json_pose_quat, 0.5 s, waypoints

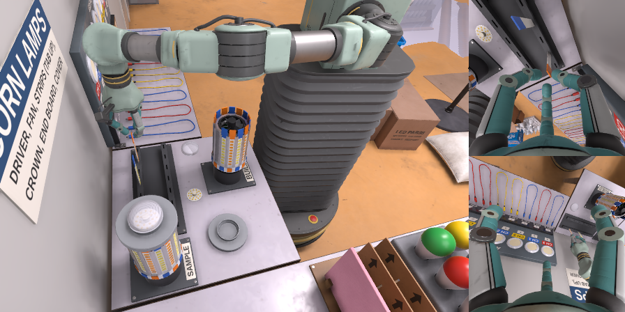R 523 -23 1239, 0 0 -100, 0 100 0, 142, tips 0 -82 147, 71 41 147, -71 41 147. L 640 258 923, -1 0 -100, 98 19 -1, 20, tips 0 18 147, 16 -9 146, -16 -9 147. Base. Camera 450 822 1449, -11 -66 -75, -99 9 7
{"right": {"position": [0.523, -0.023, 1.239], "rotation": [0.001, 0.000, -1.000, 0.001], "gripper": 0.142, "thumb": [0.000, -0.082, 0.147], "index": [0.071, 0.041, 0.147], "middle": [-0.071, 0.041, 0.147]}, "left": {"position": [0.640, 0.258, 0.923], "rotation": [0.002, -0.635, -0.772, 0.002], "gripper": 0.020, "thumb": [0.000, 0.018, 0.147], "index": [0.016, -0.009, 0.146], "middle": [-0.016, -0.009, 0.147]}, "base": [0.000, 0.000, 0.000]}

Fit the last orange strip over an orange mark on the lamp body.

{"right": {"position": [0.522, -0.022, 1.239], "rotation": [0.001, 0.000, -1.000, 0.000]}, "left": {"position": [0.643, 0.258, 0.908], "rotation": [-0.001, -0.637, -0.771, 0.000], "thumb": [0.000, 0.017, 0.147], "middle": [-0.016, -0.009, 0.146]}}
